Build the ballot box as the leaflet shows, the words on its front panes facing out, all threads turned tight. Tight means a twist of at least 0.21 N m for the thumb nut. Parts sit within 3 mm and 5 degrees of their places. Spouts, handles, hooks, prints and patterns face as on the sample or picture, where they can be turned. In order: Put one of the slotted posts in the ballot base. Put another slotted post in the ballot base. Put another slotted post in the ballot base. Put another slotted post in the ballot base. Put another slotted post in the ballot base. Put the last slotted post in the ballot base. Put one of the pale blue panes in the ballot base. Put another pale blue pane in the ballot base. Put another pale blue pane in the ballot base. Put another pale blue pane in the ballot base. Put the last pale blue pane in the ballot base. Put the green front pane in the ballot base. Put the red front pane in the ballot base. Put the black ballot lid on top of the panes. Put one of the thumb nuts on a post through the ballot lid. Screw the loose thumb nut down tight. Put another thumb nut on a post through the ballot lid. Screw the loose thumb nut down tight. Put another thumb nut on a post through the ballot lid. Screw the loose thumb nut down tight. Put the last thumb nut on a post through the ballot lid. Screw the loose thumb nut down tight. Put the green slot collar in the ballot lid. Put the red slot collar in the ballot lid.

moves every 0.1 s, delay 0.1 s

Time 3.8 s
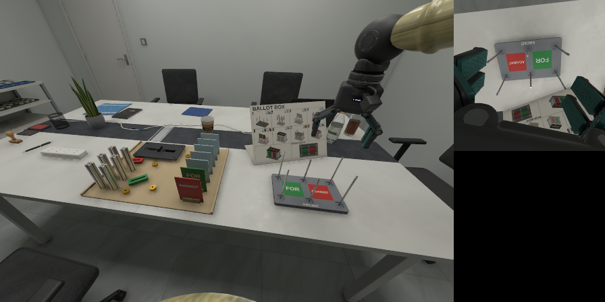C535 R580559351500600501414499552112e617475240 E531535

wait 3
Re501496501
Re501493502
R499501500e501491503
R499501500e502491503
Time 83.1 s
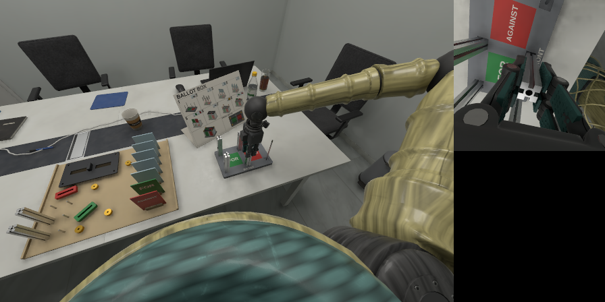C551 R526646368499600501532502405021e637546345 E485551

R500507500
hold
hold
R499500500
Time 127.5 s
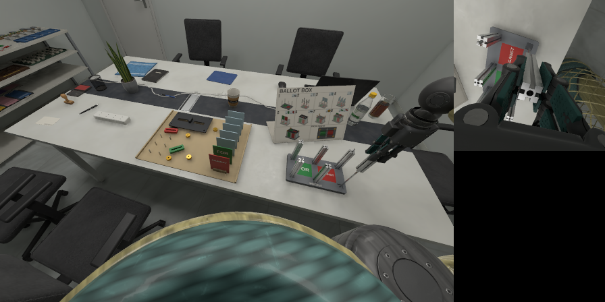C551 R634615338500600500473500404021e681573229 E485551

R500524499
R499527499
R499527500
R499527500
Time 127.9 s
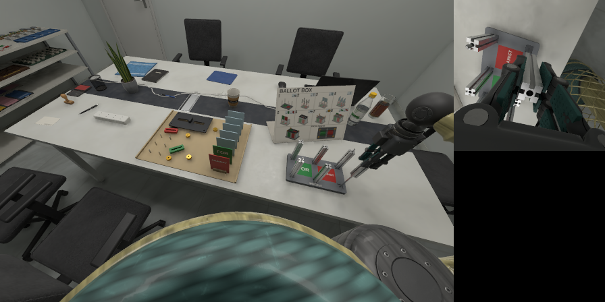C551 R634627338500600500473500404021e681573228 E485551

R499527500
R499527500
R500526500
R500526499
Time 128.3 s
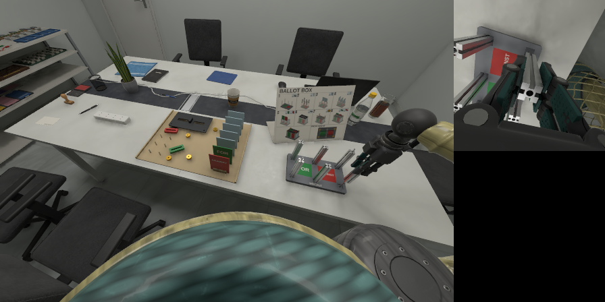C551 R634639338500600500473500404021e681573228 E485551

R499525500
R500520500
R500513500
R500508500
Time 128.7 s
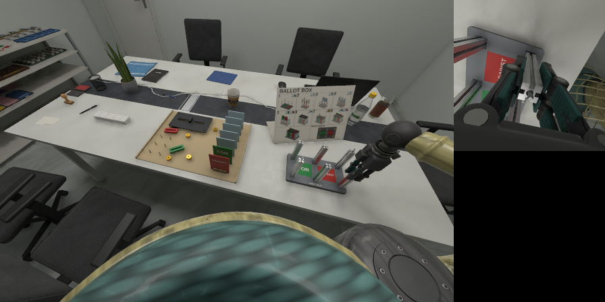C551 R634648338500600500473500404021e681572229 E485551

R500506500
R500504500
hold
hold
R500500500
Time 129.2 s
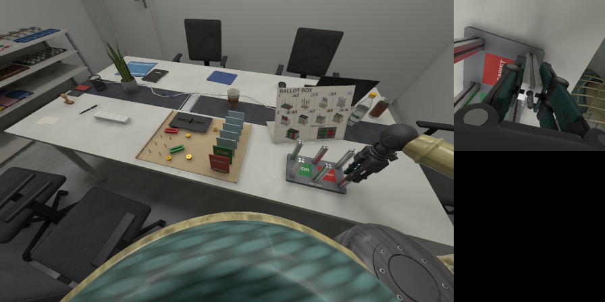C551 R634650338500600500473500404021e681572230 E485551

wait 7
R500500500500500500521
hold
hold
R499500499
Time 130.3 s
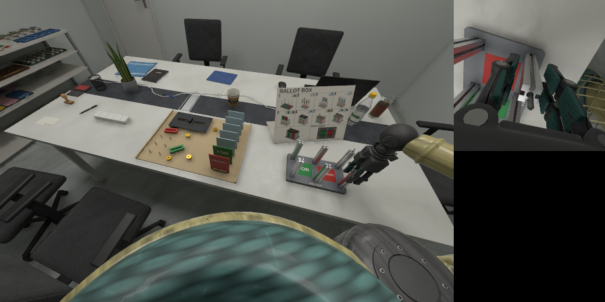C551 R635650338500600500473500404042e681572230 E485551

hold
hold
hold
R499498500
R499493500
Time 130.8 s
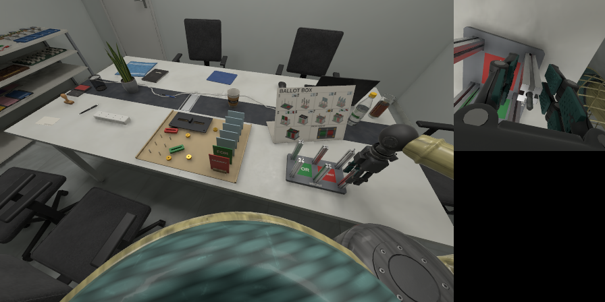C551 R634650338500600500473500404043e681572229 E485551

R500486500
R500474500
R499462501
R497458501
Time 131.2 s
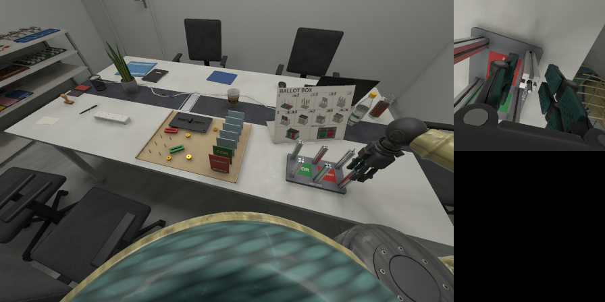C551 R634639338500600500473500404043e680573228 E485551

R494461503500500500486
R485472508
R475484514
R464494520
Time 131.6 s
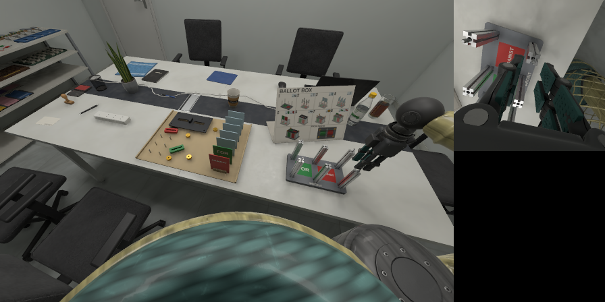C551 R628627342500600501473501404028e681573234 E485551

R456499524
R452501526
R451501526
R451501524
